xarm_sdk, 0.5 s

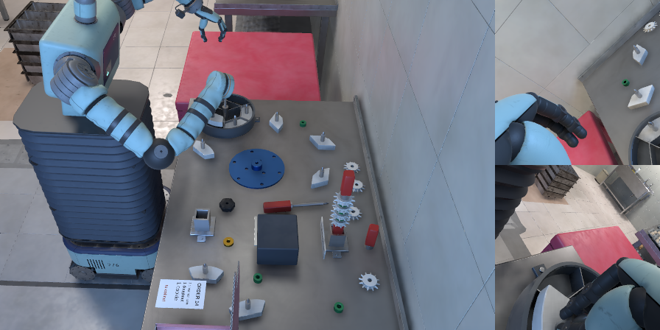R 435 -19 86, -1 1 -100, -33 94 2, 5, tips 13 28 104, 17 43 106, 3 48 105. L 440 97 302, 0 0 -100, -99 -16 0, 36, tips 13 -15 105, 18 -63 105, 4 -64 105. Base. Camera 626 -1315 1089, -4 72 -69, 100 5 0
right.set_servo_cartesian([435.1, -19.2, 86.4, 179.1, -0.6, -160.5])
right.set_gripper_position(51)
right.move_thumb(12.6, 28.0, 104.5)
right.move_index(17.2, 43.2, 105.8)
right.move_middle(3.3, 47.9, 105.4)
left.set_servo_cartesian([440.2, 97.3, 302.4, -179.8, 0.2, -80.7])
left.set_gripper_position(381)
left.move_thumb(12.5, -14.9, 104.6)
left.move_index(17.6, -63.5, 105.5)
left.move_middle(3.9, -63.9, 105.4)
base.move(0.0, 0.0, 0.0)

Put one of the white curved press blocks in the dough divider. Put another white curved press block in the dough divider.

right.set_servo_cartesian([434.5, -19.0, 55.2, 178.7, -1.0, -159.9])
right.set_gripper_position(0)
right.move_thumb(14.3, 39.7, 101.3)
right.move_index(16.7, 36.2, 103.4)
right.move_middle(4.1, 42.8, 103.3)
left.set_servo_cartesian([440.1, 97.2, 302.4, -179.8, 0.1, -80.7])
left.move_thumb(12.7, -15.0, 104.6)
left.move_index(17.3, -63.7, 105.4)
left.move_middle(4.0, -63.9, 105.3)
base.move(-0.1, 0.1, 0.0)
